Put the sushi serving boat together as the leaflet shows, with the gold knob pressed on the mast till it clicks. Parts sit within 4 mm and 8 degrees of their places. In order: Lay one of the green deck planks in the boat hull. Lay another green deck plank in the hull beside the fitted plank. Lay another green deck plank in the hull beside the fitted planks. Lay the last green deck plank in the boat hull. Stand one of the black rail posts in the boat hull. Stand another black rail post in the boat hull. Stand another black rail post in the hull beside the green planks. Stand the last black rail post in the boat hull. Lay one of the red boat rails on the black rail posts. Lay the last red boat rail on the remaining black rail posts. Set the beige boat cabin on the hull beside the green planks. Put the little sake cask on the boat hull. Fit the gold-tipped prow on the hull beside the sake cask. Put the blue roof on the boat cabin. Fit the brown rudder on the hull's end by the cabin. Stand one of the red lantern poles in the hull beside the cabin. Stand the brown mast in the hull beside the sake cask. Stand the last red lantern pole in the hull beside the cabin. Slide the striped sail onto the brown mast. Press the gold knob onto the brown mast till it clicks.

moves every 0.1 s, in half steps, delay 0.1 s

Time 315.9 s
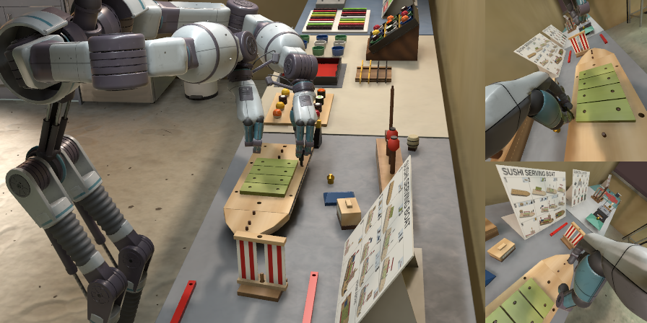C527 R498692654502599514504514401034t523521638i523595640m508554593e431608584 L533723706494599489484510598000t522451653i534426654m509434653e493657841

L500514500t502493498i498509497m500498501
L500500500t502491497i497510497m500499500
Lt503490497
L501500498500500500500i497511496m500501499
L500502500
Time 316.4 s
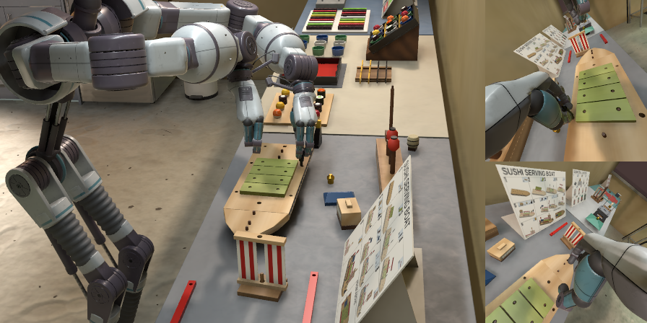C527 R498692654502599514504514401034t523521638i523595640m508554593e431608584 L533723706494599489484510598001t522451652i534426655m509434654e493658841

Li498511496
hold
Lt503490497i498510497m500499501
Lt502493498i498509497m500498501
L500504503
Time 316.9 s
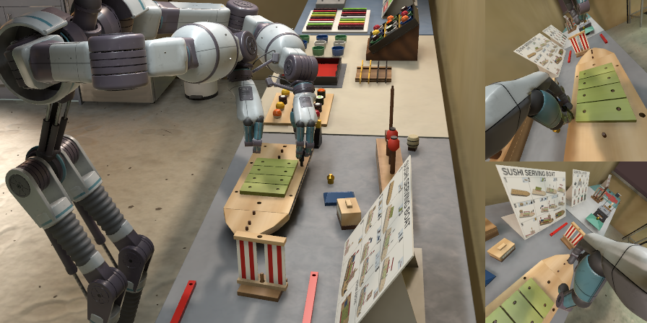C527 R498692654502599514504514401034t523521638i523595640m508554593e431608584 L533724706494599489484510598001t522451652i534426655m509434654e493658841

L500506503
hold
L500506500
hold
L500506500
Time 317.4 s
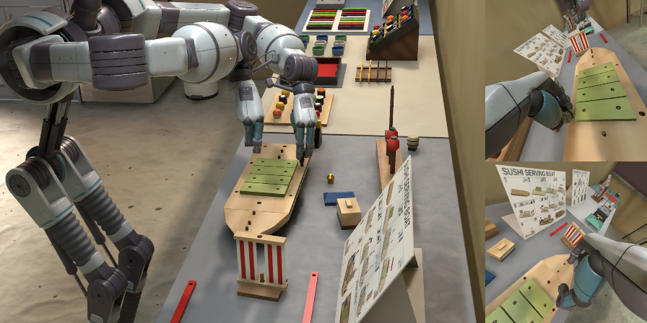C527 R498692654502599514504514401034t523521638i523595640m508554593e431608584 L533725706494599489484510598001t521451653i534426655m508433654e493658841

L500504500
L500504500
L500504500
L500504500
L500506500
